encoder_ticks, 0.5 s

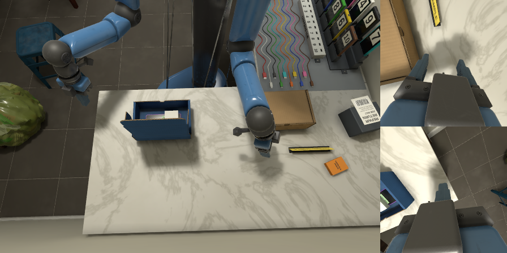R joints 1 9 107 4 -101 -14, 531 -206 126, 25 7 -97, 25 -97 0, 0. L joints 34 -6 114 -24 -98 62, 321 484 90, -9 42 -90, 98 19 -1, 72. Torso joints 727. Base. Camera 617 321 857, -26 -16 -95, -50 87 -1
2057,2148,3262,2095,900,1893,0,2430,1984,3345,1774,936,2752,72,727,0,0,2048

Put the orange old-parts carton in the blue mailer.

2057,2148,3263,2095,899,1893,0,2605,2169,3110,1720,956,2860,72,727,0,0,2048
